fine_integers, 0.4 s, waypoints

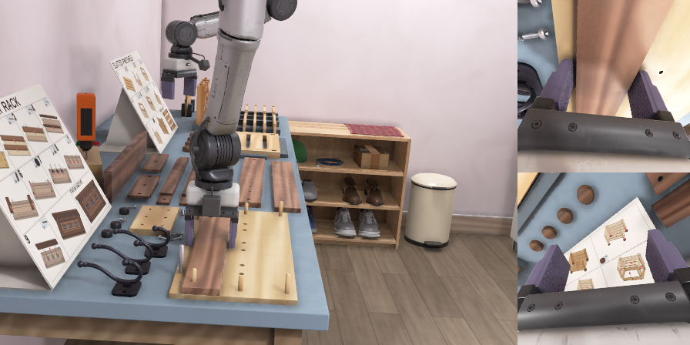R 130 -290 179, 0 0 -100, 50 87 0, 94. L -29 483 22, 0 0 -100, -100 0 0, 68. Base. Camera -96 1657 462, -1 -97 -25, -100 0 6
12983,-29037,17913,8072,30331,5,9400,-2853,48348,2245,22197,-22212,-18,6818,0,0,0

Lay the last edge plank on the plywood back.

12983,-29039,17915,8071,30330,4,9400,-2861,48345,2542,22226,-22208,-16,7431,3,4,-3
